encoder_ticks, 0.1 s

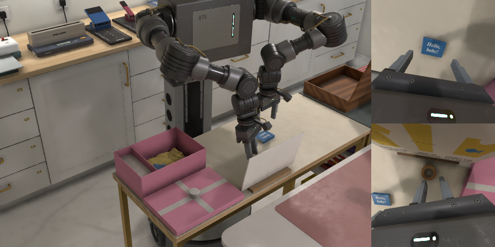R joints 94 13 -114 96 -59 -8 141, 542 -77 93, 17 11 -98, 52 -85 0, 31. L joints 93 11 -115 125 -68 -11 36, 369 102 87, 0 0 -100, 26 -97 0, 96. Torso joints 769. Base. Camera 1608 -872 1053, -76 37 -54, 45 89 -1
3115,2195,747,3146,1381,1956,3652,31,3109,2168,741,3465,1274,1928,2458,96,769,0,0,2048

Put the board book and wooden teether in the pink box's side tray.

3090,2181,720,3103,1417,1949,3625,31,3076,2166,723,3438,1285,1897,2432,96,768,0,0,2048
